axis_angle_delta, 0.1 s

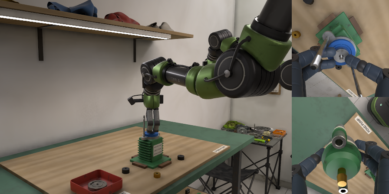R 592 -372 249, 0 0 -100, -75 66 0, 49, tips 0 -33 145, 12 33 146, -12 33 147. L 639 6 127, 3 -2 -100, 75 -67 3, 14, tips 0 16 130, 12 -16 130, -12 -15 131. Base. Camera 60 715 366, 64 -76 -12, -76 -65 0

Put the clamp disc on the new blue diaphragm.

right position: 0.0 0.0 0.1; gripper: 3.4; thumb: 0.0 2.1 -0.6; index: 0.0 -1.9 -0.4; middle: 0.0 -1.7 -0.4
left position: 0.0 -0.1 0.5; gripper: 2.0; thumb: 0.0 0.3 0.0; index: 0.0 -0.3 0.0; middle: 0.0 -0.4 0.0
base: 0.0 0.0 0.0
